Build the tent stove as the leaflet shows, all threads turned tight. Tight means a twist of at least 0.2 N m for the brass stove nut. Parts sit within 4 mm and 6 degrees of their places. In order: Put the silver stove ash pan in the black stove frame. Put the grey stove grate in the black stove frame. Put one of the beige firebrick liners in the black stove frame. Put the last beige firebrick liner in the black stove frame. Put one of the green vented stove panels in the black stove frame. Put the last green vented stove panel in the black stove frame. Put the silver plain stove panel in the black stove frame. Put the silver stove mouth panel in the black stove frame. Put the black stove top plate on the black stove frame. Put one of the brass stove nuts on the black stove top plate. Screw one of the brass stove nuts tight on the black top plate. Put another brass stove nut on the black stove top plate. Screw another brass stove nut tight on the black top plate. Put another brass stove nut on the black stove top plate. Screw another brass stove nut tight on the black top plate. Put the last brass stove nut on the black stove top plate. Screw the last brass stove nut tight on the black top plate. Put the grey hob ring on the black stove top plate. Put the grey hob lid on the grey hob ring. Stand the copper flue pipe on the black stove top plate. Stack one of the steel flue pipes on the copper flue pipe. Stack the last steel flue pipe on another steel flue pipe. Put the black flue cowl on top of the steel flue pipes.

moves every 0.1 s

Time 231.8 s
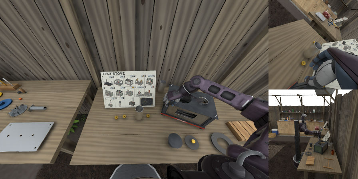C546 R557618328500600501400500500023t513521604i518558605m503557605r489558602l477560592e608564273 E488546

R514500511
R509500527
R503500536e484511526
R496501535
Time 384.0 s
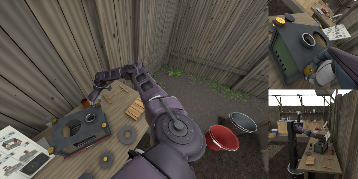C546 R435633341499600500434499424016t513525604i517555605m508553604r492533551l483533546e504563336 E448546

R502499496500512499500i500478491r500500498l500500498
R502499497500513499500t505537480i500480492m497485493r500500498l500500498
R501499497500513499500t506535482i499482493r500501498
R501499497500514500500t508532484i497484494m496486493l500501499
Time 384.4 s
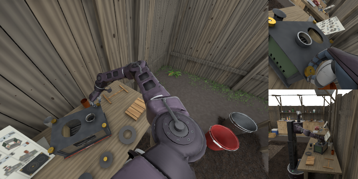C546 R435633341500600500422500437015t508526603i520553605m507553604r492534549l482533544e508562337 E448546

R500499497500514500500t510530486i498485495m497487494r500501499l500501499
R500499497500513500500t511528487i497486495m497488494r500501499
R500499498500508500500t512527488i497487495m498489495l500501499
R500499497500504500500t512526489m499490496e503495500
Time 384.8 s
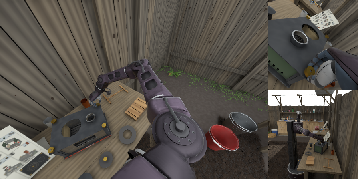C546 R435633341499600500414499449015t508526603i520554605m504553604r492535548l482535543e511560338 E448546

Rt512526489m500491496r499501499e500496500
R500499497t512527488m500490496
hold
hold
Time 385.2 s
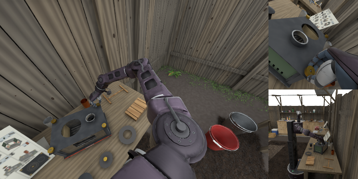C546 R435633341500600500414499449015t508526603i520554605m504553604r491536547l482535543e510559338 E448546

R500499497500508500500t513528488i497485495
R501499497500514500500
R501499496500513500500
hold
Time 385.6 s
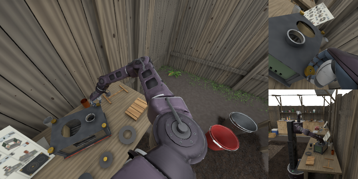C546 R435633341499600500408499460015t509526604i520554605m504552604r491536547l482535543e512558338 E448546

hold
Rt513527488i498485494m500492496
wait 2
R500499496500508500500
R500499496500515500500t514528487i497484494m501492497
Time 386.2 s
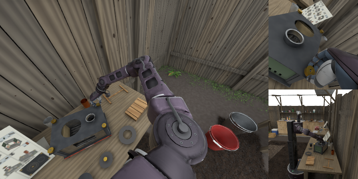C546 R435633341499600500407499464015t509525604i521554605m504552604r491536547l482535543e512557338 E448546

R500499496500513500500
Rt514529486m500491496
hold
hold
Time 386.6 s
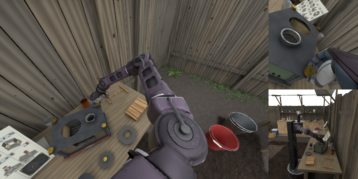C546 R435633341499600500403499474014t509526604i521554605m504551604r491536547l482535543e512554338 E448546

R500499496500508499500t515528487m501493497
R500499496500515500500e496484499
R500499495500513500500e497486499
Re499496500
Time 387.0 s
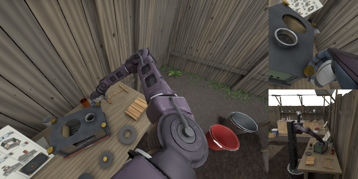C546 R435632341499600500401499488014t509526604i521554605m505551604r491536547l482535543e511549338 E448546

Rt516527487i496483493m500494497
R500499495500501500500
Rt516526488
Rt516527487
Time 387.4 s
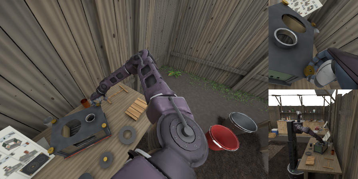C546 R435633341499600500401499488015t509526604i520555605m504551604r491536547l482535543e511550338 E448546

Rt517528486i497482493m500493497
R500499495500504500500t517529486
R499499495500509500500e491487498
R499499495500510500500
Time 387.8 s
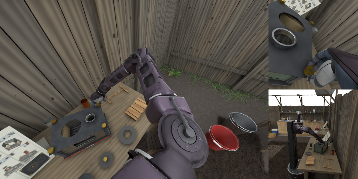C546 R435633341499600501400499495014t509526604i521555605m504551604r491536547l482535543e510548338 E448546

hold
Rt516528487i496481493m500494498
hold
hold
R499499495500505499500t516526488m501495498e497496499
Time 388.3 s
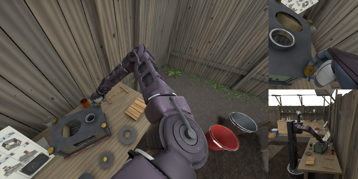C546 R435633341499600501400499498014t509526604i521554605m504551604r491536547l482535543e508545337 E448546

R500499495500509499500e498497499
R499499495500508500500t516525489i496483493m500496498e501500500
Re503503501
Rt516524490
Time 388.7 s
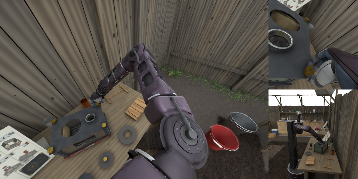C546 R435633341500600501400499506014t508526603i521554605m504551604r491536547l482535543e508544337 E448546

R499499496
Rt516525489
hold
Rt517526488i496482493m501495498
R499499495499502500500
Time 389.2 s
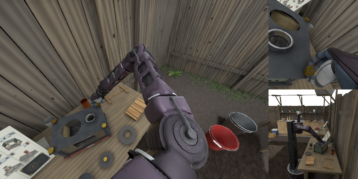C546 R435633341500600501400500506014t508526603i521554605m504551604r491536547l482535543e508545337 E448546

R499499495499505500500t517527487m500494497
R499499496500506500500
hold
hold
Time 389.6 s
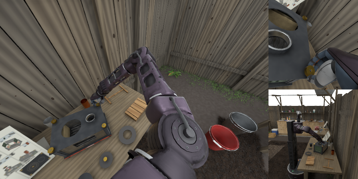C546 R435633341500600501401500511014t508526603i521554605m504551604r491536547l482535543e510547338 E448546

hold
R499498496t513521492i497486495m501496498
R499497496t505507499i498495499m500499500e506505501
Rt500499500i500501500m500501500e506505501
Rt501497500i500503500m499503500
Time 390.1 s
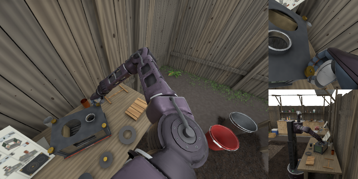C546 R435633341500600500401500511016t506525604i521555605m504552604r491536547l482535543e511548338 E448546

Rt502495500i500505500m500505500
Rt505491500i499509500m501510500r500500503l500500502
Rt506491500i499505500m501511500r500499503l500499503
Rt504495501m501505501r500500504l501498505
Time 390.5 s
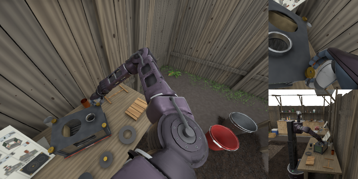C546 R435632340500600500401500511031t510518604i521562605m504560604r491535549l482535544e511548339 E448546

Rt502500501r500500503l500499503
Rr500500503l500500502
Rl500500501
Rr500500502l500500501
Rl500500501
hold
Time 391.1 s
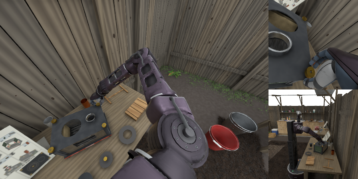C546 R435633341500600500401500511034t512516605i520563605m505563605r491535554l481533548e512548339 E448546

Rr500499501l501500501
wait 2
R500491498t500495500i500505500m500505500r500500501
R500481498l500499501e510495501
R501470498e517492501
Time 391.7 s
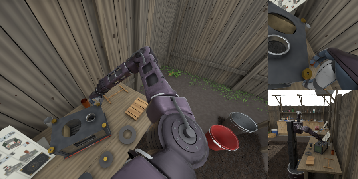C546 R435628340500600500401500512042t512512605i520567605m505567605r491534556l482533550e513547339 E448546

R505464495500501499500e521494501
R513462490499502498500e530497501
R522465484499502498500e536500500
R535483477500502497500e542505499
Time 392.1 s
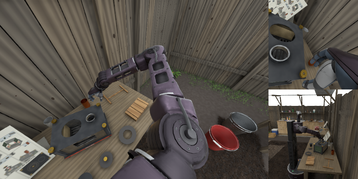C546 R441615337502600500401502514044t512511605i520567605m505568605r491534556l482532550e524546339 E448546

R544504471500502497500e542509497
R548522468499503496500
R547533468499503496500
R546537469499504495500
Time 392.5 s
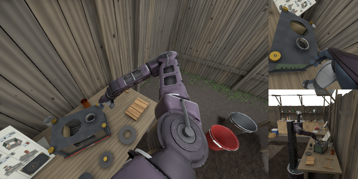C546 R459624325506600499402506518044t512511605i520567605m505568605r491534556l482532550e538551338 E448546

R546539469499504495500
R545538469499504495500
R545538470499503495500
R545539470499503495500
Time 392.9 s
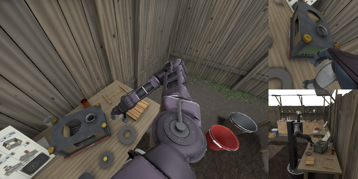C546 R477639314513599498403513523044t512511605i520567605m505568605r491534556l482532550e547559335 E448546

R545540470499503496500e519520490
R544542471499503496500
R541542473499503497500
R534540477499502497500
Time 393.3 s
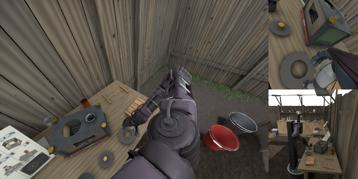C546 R494655303517598495405518527044t512511605i520567605m505568605r491534556l482532550e552566332 E448546

R525535483499501498500
R514527490
R507519495
R501510498
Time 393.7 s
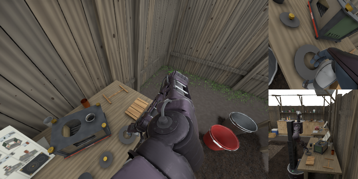C546 R500664299518598495406519527044t512511605i520567605m505568605r491534556l482532550e551572331 E448546

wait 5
R499499500
hold
hold
R499500500
hold
hold
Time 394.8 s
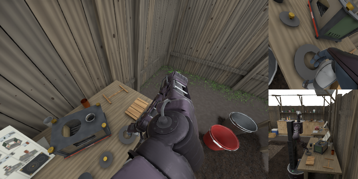C546 R499665299518598495406519527044t512511605i520567605m505568605r491534556l482532550e551573331 E448546

R499507499
R499515499500501499500
R498519499
R499518499
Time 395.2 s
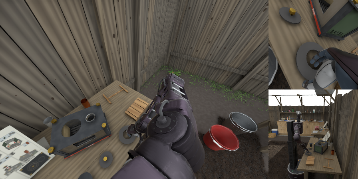C546 R499669299519598494406520528044t512511605i520567605m505568605r491534556l482532550e548576331 E448546

R499515499
R500512499
R499507500
hold
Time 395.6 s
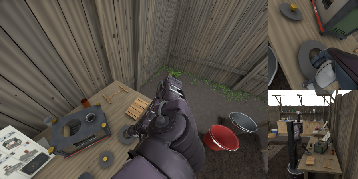C546 R499674299519598494406519528043t512511605i520566605m505567605r491534556l482532550e546579331 E448546

hold
Ri499502501
hold
Rt500506500i500495501m500496501
Rt500506500i500495500m500495500
Ri500494500m500495500
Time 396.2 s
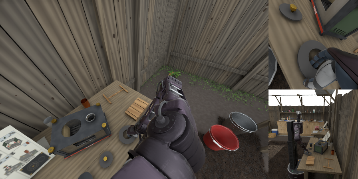C546 R499674300518598495406519528035t512516605i520563606m505563605r491534556l482532550e546579331 E448546

Rt500505500i500494500m500494500
Rt500505500i500494500
Rt500500499i500494500m500495500
Rt500505499i500496499m500497499
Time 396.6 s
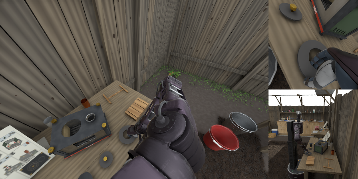C546 R499674300518598495406519528030t513517605i520560606m505559606r491534556l482532550e546579331 E448546

Rt501517496i499492498m500492497r500500498l501501498
Rt503528491i498487496m500488495l501500498
Rt503531489i498485495m500487494r500500497l501500498
Rm499486494l501500498
Rr500500498
